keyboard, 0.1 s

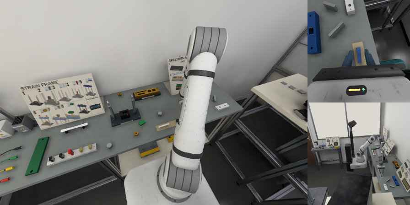R 305 679 515, 57 81 15, 23 2 -97, 36. Base. Camera 734, 0 75 67, 100 0 0

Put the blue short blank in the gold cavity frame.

> f6 x2
